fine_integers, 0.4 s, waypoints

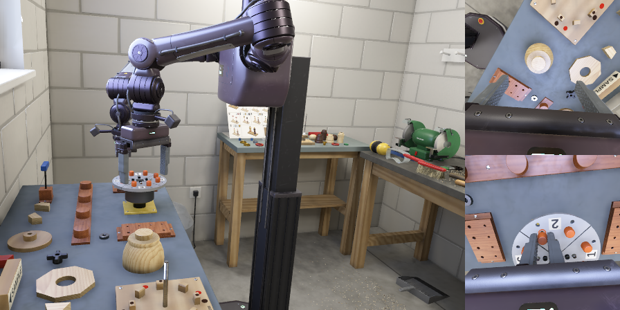R 474 3 137, 0 0 -100, 1 -100 0, 16. L 439 380 253, 0 0 -100, 84 54 0, 110. Base. Camera 538 1333 552, -31 -92 -25, -95 30 7
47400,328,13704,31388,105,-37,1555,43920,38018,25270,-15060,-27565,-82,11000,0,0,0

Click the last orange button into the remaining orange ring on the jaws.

47410,357,12606,31366,74,48,0,43922,38109,25218,-15000,-27588,-35,11000,1,1,1
